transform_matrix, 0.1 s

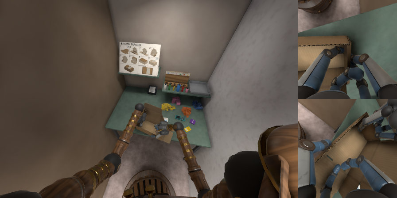R 546 -143 46, 40 52 -75, 85 -51 10, 136, tips 0 -79 178, -13 0 156, 0 77 178, -45 0 177. L 653 6 37, 13 5 -99, -18 98 2, 0, tips 0 15 181, 36 9 186, -1 27 108, -13 3 179. Base. Head -8 47. Camera 109 -12 973, 67 -10 -74, -14 -99 0
right matrix: 0.329 0.853 0.405 0.546 0.682 -0.511 0.523 -0.143 0.653 0.104 -0.750 0.046; gripper: 0.136; thumb: 0.000 -0.079 0.178; index: -0.013 0.000 0.156; middle: 0.000 0.077 0.178; ring: -0.045 0.000 0.177
left matrix: -0.974 -0.184 0.129 0.653 -0.179 0.983 0.049 0.006 -0.136 0.024 -0.990 0.037; gripper: 0.000; thumb: 0.000 0.015 0.181; index: 0.036 0.009 0.186; middle: -0.001 0.027 0.108; ring: -0.013 0.003 0.179
base: 0.000 0.000 0.000
head: -0.145 0.828

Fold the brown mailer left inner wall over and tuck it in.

right matrix: 0.321 0.855 0.407 0.546 0.673 -0.508 0.538 -0.141 0.667 0.102 -0.738 0.040; gripper: 0.121; thumb: 0.000 -0.074 0.178; middle: 0.001 0.065 0.178; ring: -0.062 -0.002 0.180
left matrix: -0.976 -0.183 0.121 0.650 -0.179 0.983 0.049 0.005 -0.128 0.026 -0.991 0.027; thumb: 0.000 0.011 0.179; index: 0.031 0.013 0.185; middle: 0.002 0.025 0.118; ring: -0.011 0.002 0.178
